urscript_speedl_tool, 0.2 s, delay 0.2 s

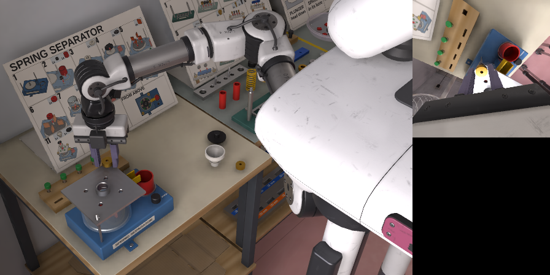R -222 850 871, 0 100 0, 100 0 -3, 30. Base. Camera 989, 0 67 75, 100 0 0

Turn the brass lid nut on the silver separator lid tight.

speedl(in_tool([0.003, 0.000, 0.000, 0.01, 0.00, -2.05]), a=5)
rq_move(186)
set_base([0.000, 0.000, 0.00])
